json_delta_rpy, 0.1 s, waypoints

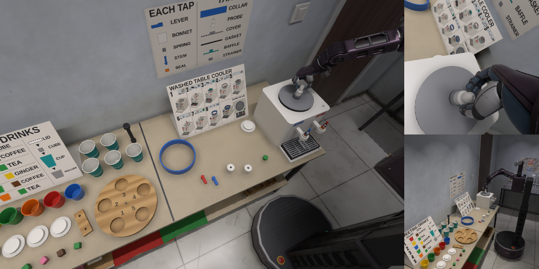R 542 -48 297, -22 -14 -96, 84 48 -26, 29, tips 12 18 104, 20 60 105, 6 61 105, -9 34 52, -18 33 47. Base. Camera 108 670 988, 47 -24 -85, -42 -91 2

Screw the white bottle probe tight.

{"arm": {"position": {"x": -0.1, "y": 0.2, "z": -1.0}, "rotation": {"roll": -2.3, "pitch": 4.3, "yaw": 15.2}, "thumb": {"thumb_x": 0.2, "thumb_y": 0.1, "thumb_z": 0.0}, "index": {"index_x": 0.0, "index_y": 0.1, "index_z": 0.0}, "middle": {"middle_x": -0.9, "middle_y": -0.8, "middle_z": -0.1}, "ring": {"ring_x": 0.0, "ring_y": -0.2, "ring_z": 3.0}, "little": {"little_x": 0.7, "little_y": -0.3, "little_z": 1.3}}, "base": {"forward": 0.0, "left": -0.2, "turn_left": 0.0}}
